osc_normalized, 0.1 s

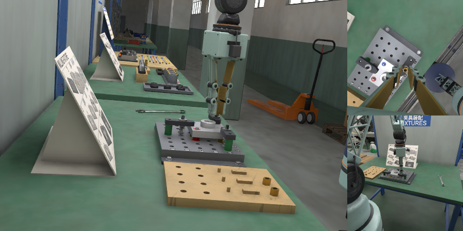R 650 30 105, 0 0 -100, -88 -47 0, 24. Camera 944 1317 351, -12 -97 -22, -99 10 10

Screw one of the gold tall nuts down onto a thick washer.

[0.000, 0.000, 0.000, 0.000, 0.000, 0.245, 0.73]
